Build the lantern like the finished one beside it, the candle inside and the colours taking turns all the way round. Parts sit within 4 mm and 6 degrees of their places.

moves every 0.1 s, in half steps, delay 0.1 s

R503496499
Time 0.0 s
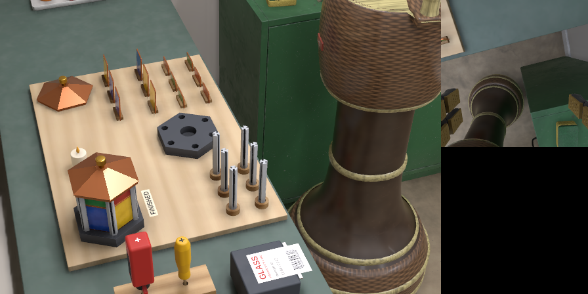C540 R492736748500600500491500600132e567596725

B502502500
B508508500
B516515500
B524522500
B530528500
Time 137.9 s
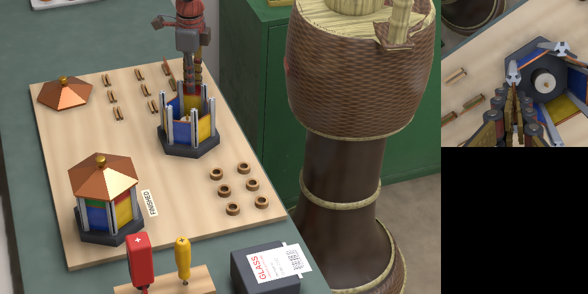C540 R480764625500600499478499403002e532607652

hold
hold
hold
R502488504
R502474504
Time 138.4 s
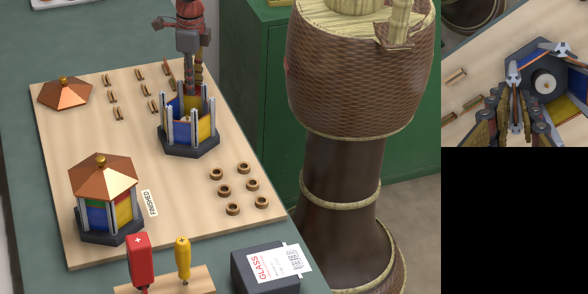C540 R480764625500600499478499403014e532607652

R501458503500500500508
R501446503
R499440509500508500500
R498444518500522500500
R493456529500530500500
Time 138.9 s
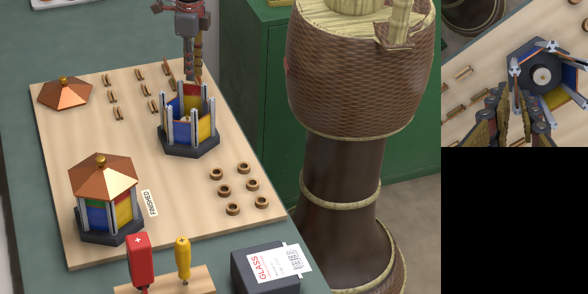C540 R480751627500600499470499404016e539600656

R490474538500534500500
R486494548500536500500
R483514556501536498500
R483526560501534498500
R484532559502534501500
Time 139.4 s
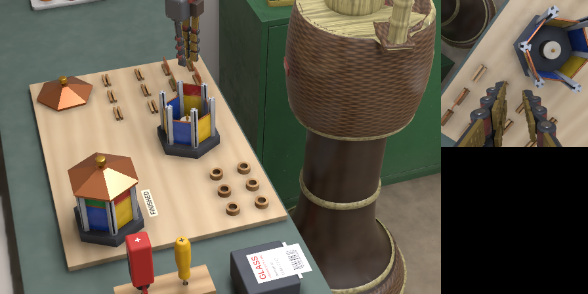C540 R476751638500600499444500417022e538599661

R487536553501534503500
R490546546502534501500
R492558535500536500500
R494570525500536500500
R497574515502534501500
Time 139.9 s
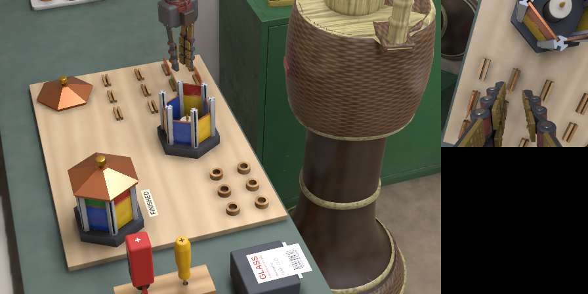C540 R472766650500600499418500442022e526608664

R503570507502534501500
R503556502501534503500
R503540502499534502500
R503522502499528502500
R501508503
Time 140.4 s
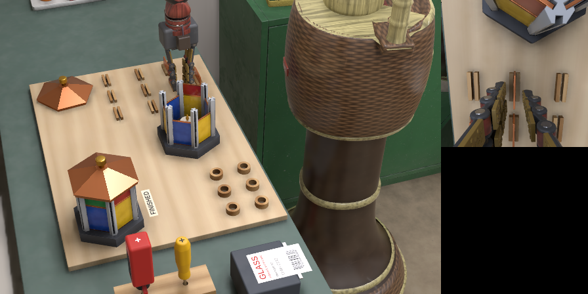C540 R472781651500600500405500469022e517617662

hold
hold
hold
R503512502
R504528505500502500500
R504536505
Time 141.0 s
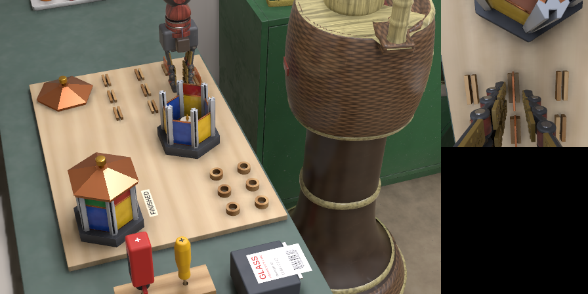C540 R472782651500600500405499470022e517618662

R501532503
R502518501
hold
hold
R503494502500500500478
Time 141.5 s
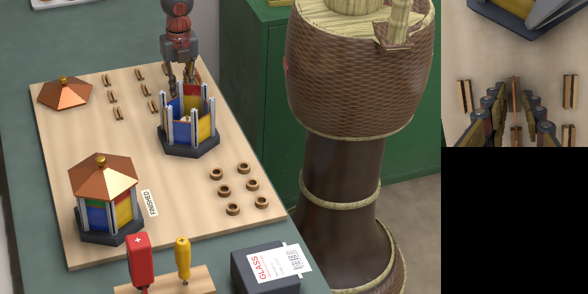C540 R472789651500600500404500471022e513623661

R501496503
hold
hold
hold
hold
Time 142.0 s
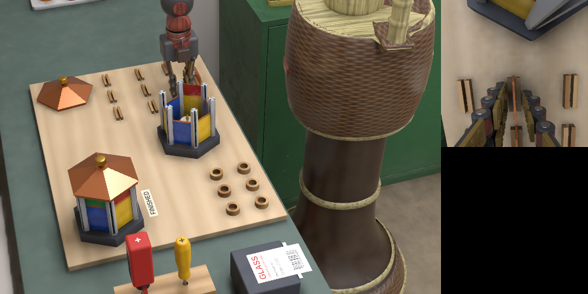C540 R472789651500600500404500471018e513623661

hold
hold
hold
hold
R503494502
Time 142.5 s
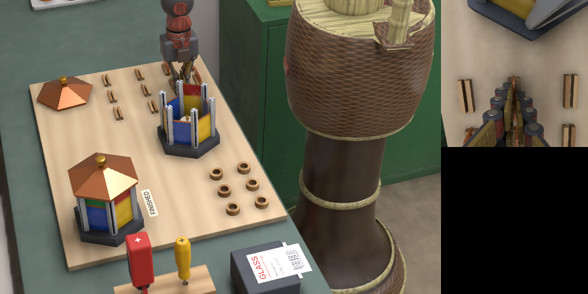C540 R472789651500600500404500471002e513623661

R503482502
R502464501
R502442501
R503426502
R503408502500508500500
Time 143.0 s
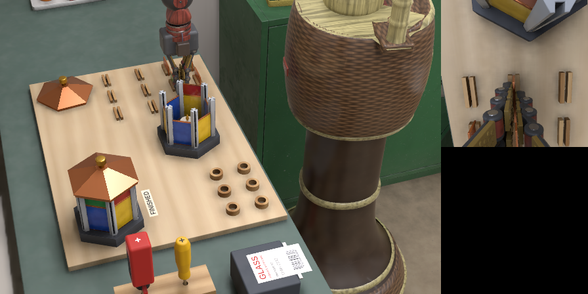C540 R472782651500600500404500471002e517618662

R502396501500518500500
R500398496500530500500
R499412487499536497500
R496430476499538497500
R494446465499540497500
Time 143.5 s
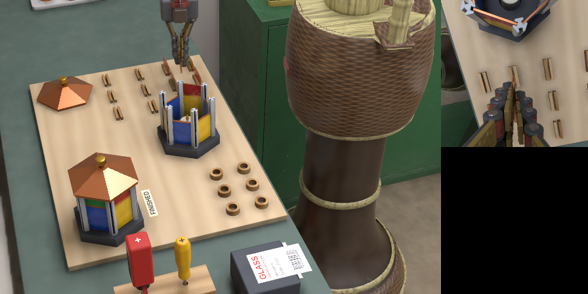C540 R472758649499600500400499490002e532603665

R493466455500540500500
R493480448500540500500
R496490443498540499500
R495492442497538501500
R492496445499538502500
